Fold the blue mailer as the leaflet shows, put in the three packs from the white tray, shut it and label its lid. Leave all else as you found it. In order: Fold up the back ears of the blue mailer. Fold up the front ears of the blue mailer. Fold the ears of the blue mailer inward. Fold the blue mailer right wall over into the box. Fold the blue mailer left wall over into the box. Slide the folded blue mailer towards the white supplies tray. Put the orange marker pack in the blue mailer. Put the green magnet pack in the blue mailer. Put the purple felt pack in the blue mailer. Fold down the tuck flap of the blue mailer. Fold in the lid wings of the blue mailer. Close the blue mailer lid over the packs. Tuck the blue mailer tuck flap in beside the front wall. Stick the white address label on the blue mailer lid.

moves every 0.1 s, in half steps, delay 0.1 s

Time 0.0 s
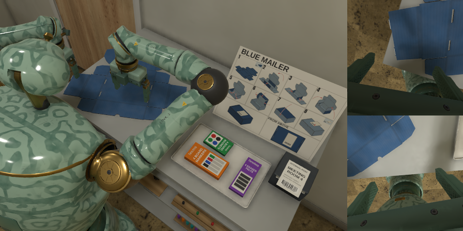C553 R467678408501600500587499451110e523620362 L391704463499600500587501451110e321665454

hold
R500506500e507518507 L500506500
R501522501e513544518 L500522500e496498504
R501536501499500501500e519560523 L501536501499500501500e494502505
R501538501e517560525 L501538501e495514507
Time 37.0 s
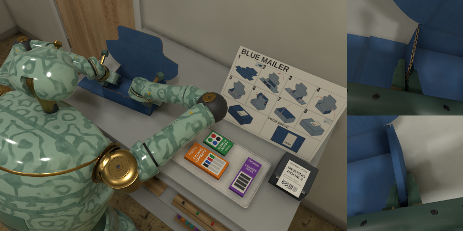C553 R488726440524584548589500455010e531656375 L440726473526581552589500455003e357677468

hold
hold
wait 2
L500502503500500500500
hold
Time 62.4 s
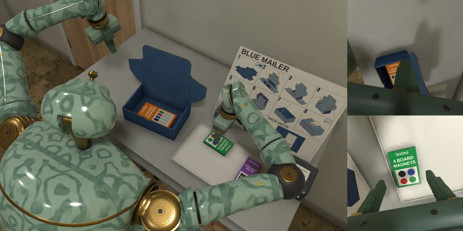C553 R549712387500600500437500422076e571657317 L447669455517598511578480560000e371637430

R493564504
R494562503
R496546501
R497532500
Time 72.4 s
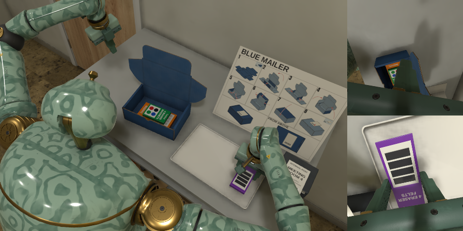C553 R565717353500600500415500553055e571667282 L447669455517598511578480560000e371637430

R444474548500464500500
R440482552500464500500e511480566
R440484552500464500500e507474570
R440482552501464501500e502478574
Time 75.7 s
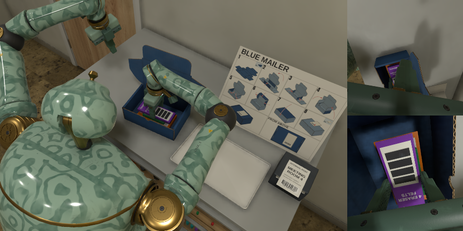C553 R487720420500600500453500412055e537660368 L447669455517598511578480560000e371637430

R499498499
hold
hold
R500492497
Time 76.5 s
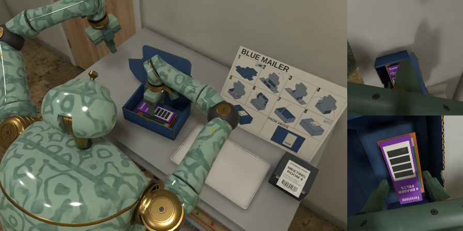C553 R489709419497600502453500412065e541653363 L447669455517598510578480560000e371637430

R572462448504498507460 L533472494501500501500
R578478443503500506460 L560448491504500504500
R582482441503500506476 L573440491505500506500
R582482441503498506500 L575438491506500503500
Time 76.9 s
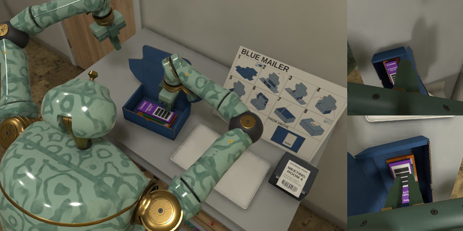C553 R504701407492600505454501411000e557652347 L456662455515598512578481559000e384629428

R583480449503498506500 L577448484506500503500
R585474457503498506500 L580462475506500503500
R589468467503500506500 L582480465506498503500
R589466481503500506500 L577496460506498503500
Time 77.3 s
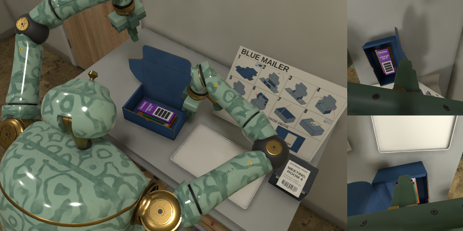C553 R523696397487599508455501411000e567652329 L474652450512598515579481559000e404622422

R580468514503498506500 L565506465506500503500
R567474547504498507500 L548512472
R543484577504498507500 L525518486
R522492586503500506500 L507520496
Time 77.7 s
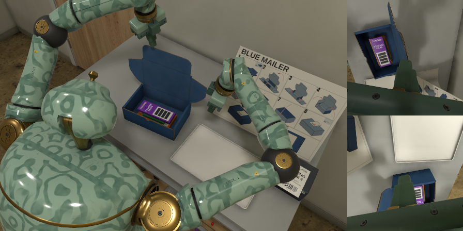C553 R540690403480598510456501410000e566650330 L487654443510598518579482559000e414622419

R507498558 L500518500
L499512499500500500500
L499504496
hold
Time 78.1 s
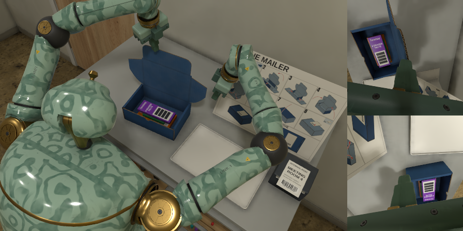C553 R542689413479597511456500410000e563650336 L487657443510598518579481558000e413623420

hold
L500500500
hold
L499500499
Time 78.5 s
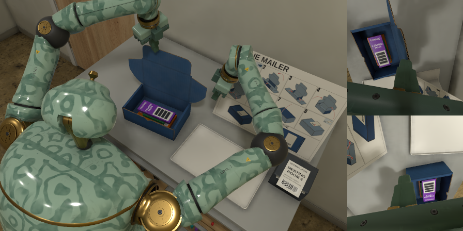C553 R542689413479597511456500410000e563650336 L487657443510598518579481559000e413623420

L499504499
hold
hold
L492506485
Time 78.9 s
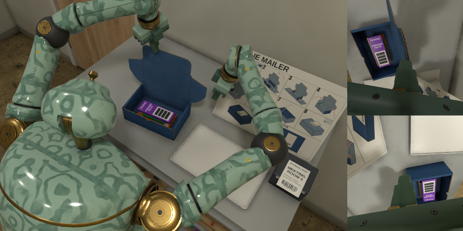C553 R541689413479597511456500410000e563650336 L487658443510598518579481559000e413624420

L483510472
L480512467
L480516467
L479520465
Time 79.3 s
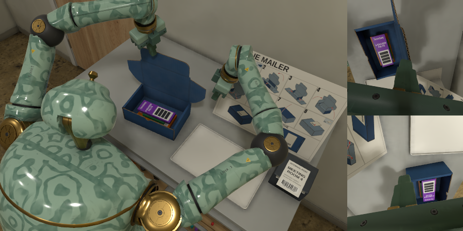C553 R541689412479597511456501410000e563650336 L484658437510598519579480558000e407621421

L476528459
L476540459e475506512
L476552459e478512515
L480560467
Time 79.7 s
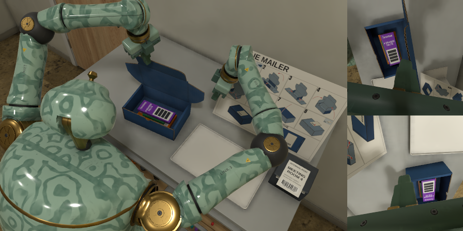C553 R541689412479597511456500410000e563650336 L480664429510598519579480558000e401622422

L483556472499500501500e487508509
L491562484e494512511
L499556499e504518513
L503512503
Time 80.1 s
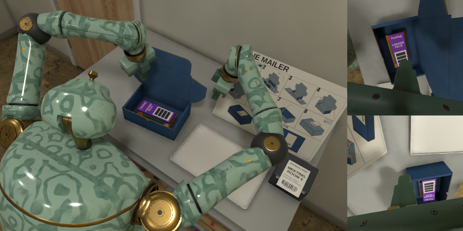C553 R541689412479597511456501410000e563650336 L477677424510598519579481558000e400625425

L501460504
L498426510
R499498499 L492420524499498499500
L466446539493492498500
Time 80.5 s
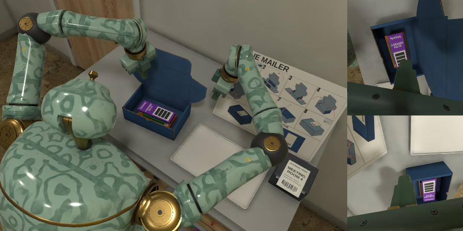C553 R541689413479597511456501410000e563650336 L477668427510598518579481559000e399620421

L437478550487488495500
L421496550485486495500
L418500550485484495500
L421502547485484495500
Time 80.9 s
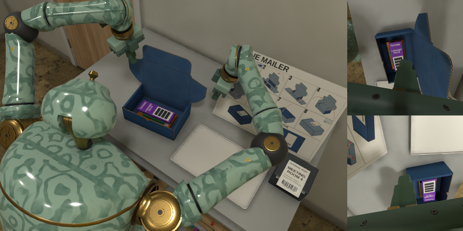C553 R541689413479597511456500410000e563650336 L463664437512599510572485567000e383624424

L426508549486484497500
L438526554485484495500
L459546556483482494500
L488564552485482495500
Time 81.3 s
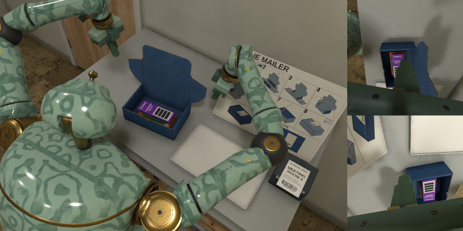C553 R541689413479597511456501410000e563650336 L448668449516599500563490577000e372632427

L509574546485484495500
L522580542485484495500
L522576539487486495500
L513546523494492497500
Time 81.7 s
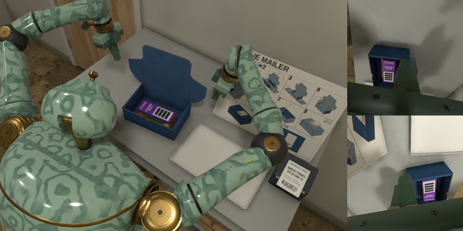C553 R542689413479597511456501410000e563650336 L450685459520597490552499585000e375641433

L505514506
hold
L500496497500500500500
hold
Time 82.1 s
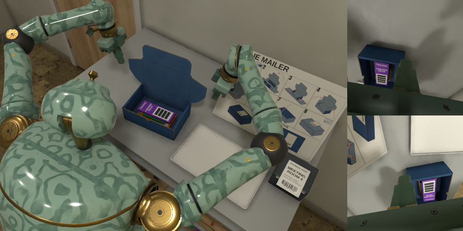C553 R541689413479597511456501410000e563650336 L451689461521597489550499586000e376642434

hold
L503452503507506502500
L505406506513514505500
L508392503512518508500
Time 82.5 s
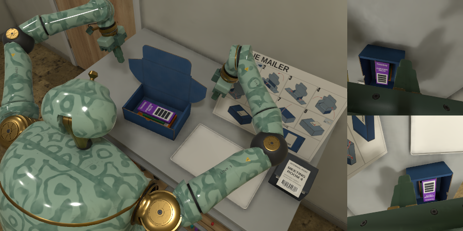C553 R541689413479597511456500410000e563650336 L452681462520598491553497585000e379637432

L514394501512518508500
L533406489515518508500e563470489
L554420473515518508500e579504504
L572438464514518506500e593510501
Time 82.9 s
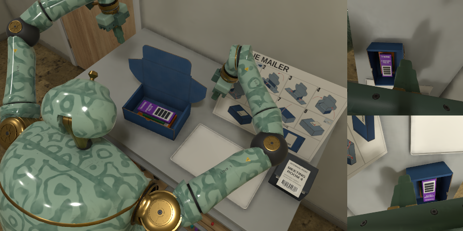C553 R541689413479597511456500410000e563650336 L457659461513599498565492576000e392631430

L583458457514516506500e594492484
L589478449514516506500e584472467
L592494446514516506500e576470458
L580504454513514505500e565478462
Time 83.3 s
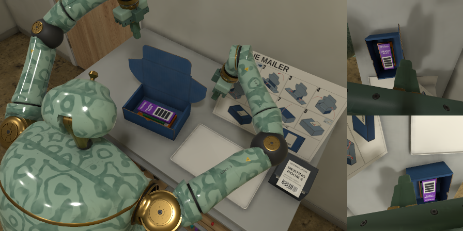C553 R542689413479597511456500410000e563650336 L476651451509599507574489566000e411627423

L565510465510512505500
L538518479507508502500
L515526489
L501524499
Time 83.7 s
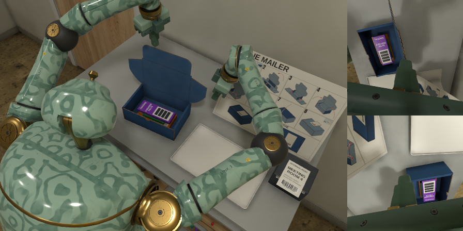C553 R542689413479597511456500410000e563650336 L488655445506599512580488559000e419627420

L500516500
hold
L499502499
hold
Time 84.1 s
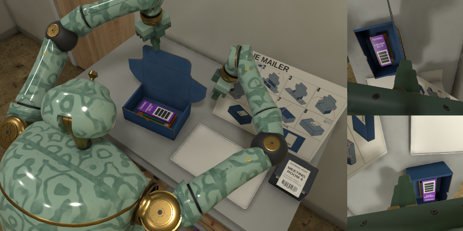C553 R541689413479597511456500410000e563650336 L488657445507599513579487559000e418628422

hold
L499504499
L497506497
L496508493
L492508488499500501500
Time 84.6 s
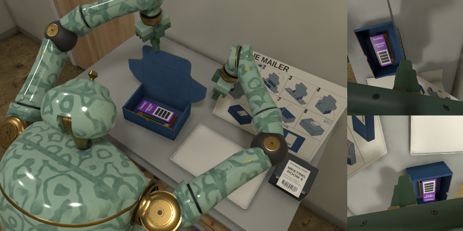C553 R541689413479597511456500410000e563650336 L488657444507599513579487559000e417628422

L491510484
L489510483
L487514477500500500500
L482518471503500497500
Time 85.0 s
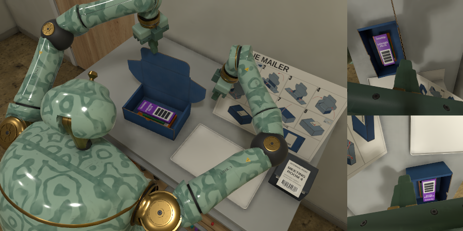C553 R541689413479597511456500410000e563650336 L486658440507599513579487559000e413626422

L479524465504500499500e460492507
L476530462504500499500e462488503
L476542459503500500500e462494505
L476554462501500499500e466498507
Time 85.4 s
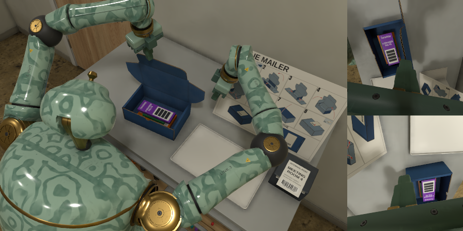C553 R541689412479597511456501410000e563650336 L481660431510598518579481559000e404623423

L480564469500500500500e471502507
L483566475e481504506
L492568488e492514512
L499560501e501520516
